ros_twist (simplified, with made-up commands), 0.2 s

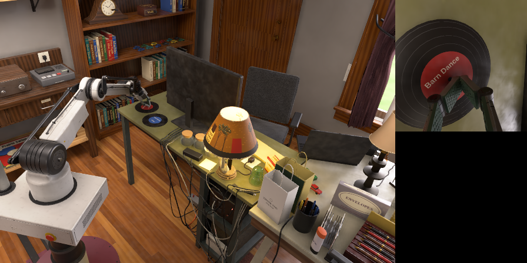R 1045 -76 18, 41 -29 -86, 72 -48 50, 0. Base. Camera -775 -753 1096, 82 14 -56, 20 -98 5

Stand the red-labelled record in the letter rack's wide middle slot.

twist: {linear: {x: -0.001, y: 0.004, z: -0.004}, angular: {x: 0.00, y: 0.00, z: 0.00}}
gripper: {position: 0.000}
cmd_vel: {linear: {x: 0.000, y: 0.000}, angular: {z: 0.00}}
